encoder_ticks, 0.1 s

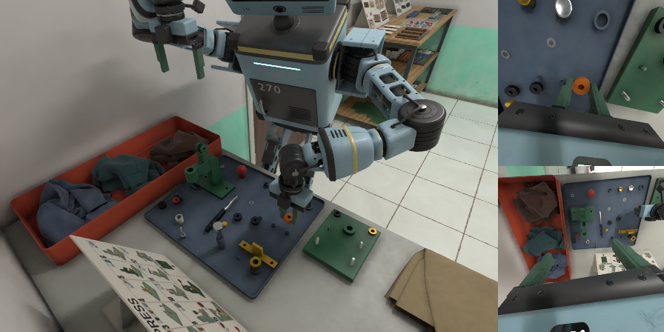R joints 142 24 -77 81 -68 116 -115, 483 -123 442, 0 0 -100, 0 100 0, 110. L joints 111 41 -101 101 83 -77 52, 505 206 56, 1 0 -100, 15 99 0, 30. Torso joints 412. Base. Camera 1013 389 701, -65 -40 -64, -49 87 -5
3661,2317,1175,2972,1272,3364,745,110,3314,2519,903,3194,2996,1170,2634,30,412,0,0,2048

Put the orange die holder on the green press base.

3658,2317,1174,2974,1271,3362,745,110,3330,2599,901,3241,3004,1163,2593,0,413,0,0,2048
